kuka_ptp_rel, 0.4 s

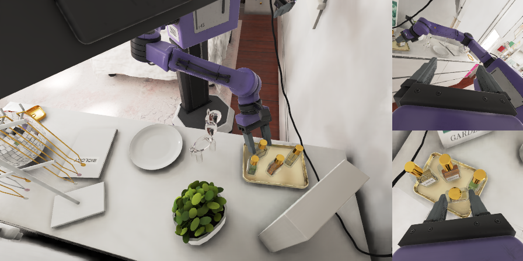R joints 99 35 71 75 55 65 37, 719 -218 65, 57 -5 -82, -9 -100 0, 52. L joints 145 95 45 141 154 46 -61, 347 107 291, 10 -99 -7, -93 -11 35, 94. Torso joints 664. Camera 918 -541 619, -53 27 -80, 53 85 -7

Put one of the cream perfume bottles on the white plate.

R: PTP_REL {A1 2.33, A2 0.64, A3 0.04, A4 1.94, A5 0.33, A6 2.23, A7 -0.48}
R: GRIP(44.0)
L: PTP_REL {A1 -0.01, A2 0.20, A3 0.08, A4 0.10, A5 -0.20, A6 0.08, A7 0.15}
